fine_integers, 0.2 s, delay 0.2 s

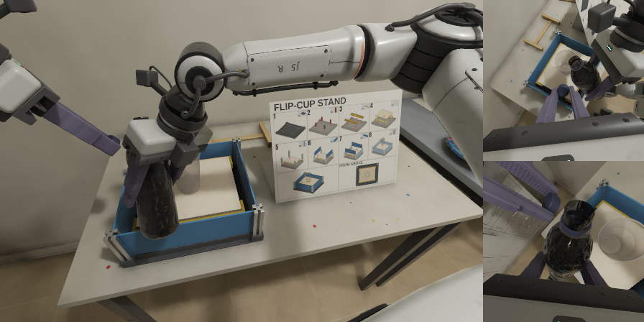R 461 31 1019, 12 49 -87, 43 -81 -39, 68. L 526 76 1107, 16 -40 -90, -90 -43 3, 30. Base. Head -23 43. Camera 147 -32 1349, 67 -28 -68, -39 -92 0
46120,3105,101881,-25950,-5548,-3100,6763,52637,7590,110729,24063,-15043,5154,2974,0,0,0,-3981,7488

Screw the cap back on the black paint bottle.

45584,1883,101598,-24359,-1926,57,6131,58839,5878,103062,22657,-14492,7477,150,11,0,1,-3976,7487
